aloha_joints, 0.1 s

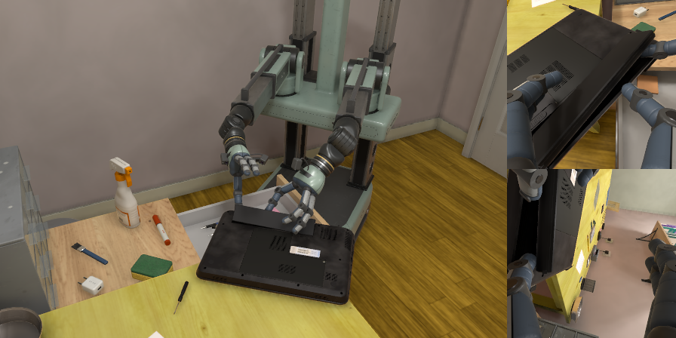R joints -11 91 221 62 -29 -75, 868 103 351, 77 60 -21, 6 26 96, 126, tips 0 -75 145, 12 74 146, -12 74 146. L joints 10 94 204 38 -51 30, 846 191 297, 75 -35 -57, -52 -83 -18, 82, tips 0 45 146, 12 -41 147, -12 -65 147. Torso joints 372. Camera 1652 529 1000, -74 -38 -55, -46 89 1
[0.172, 1.642, 0.204, 0.656, -0.884, 0.525, 0.65, 0.000, 0.045, 0.146, 0.012, -0.041, 0.147, -0.012, -0.065, 0.147, -0.199, 1.588, 0.221, 1.090, -0.509, -1.308, 1.00, 0.000, -0.075, 0.145, 0.012, 0.074, 0.146, -0.012, 0.074, 0.146, 0.372]

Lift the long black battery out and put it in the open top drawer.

[0.211, 1.630, 0.230, 0.824, -1.017, 0.305, 0.65, 0.000, 0.048, 0.146, 0.012, -0.043, 0.147, -0.012, -0.054, 0.147, -0.199, 1.588, 0.221, 1.090, -0.509, -1.308, 1.00, 0.000, -0.073, 0.146, 0.012, 0.074, 0.146, -0.012, 0.074, 0.146, 0.373]
